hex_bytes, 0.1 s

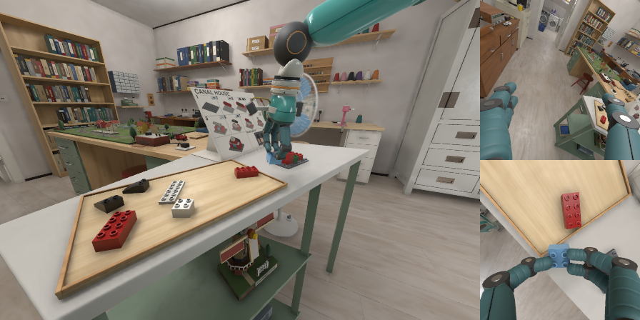R 90 123 401, -5 99 16, -14 -16 98, 18, tips 0 -19 130, 12 17 130, -12 17 130. L -332 -177 -351, -66 37 65, 54 -37 76, 126, tips 0 75 145, 12 -74 147, -12 -74 147. Base. Head -45 19. Camera 203, 0 32 95, 100 0 0

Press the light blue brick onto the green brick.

7BD8547EE7317F87B8F8E800800800800800800800800800800800800800800800000800800800800800800800800800800800800800800
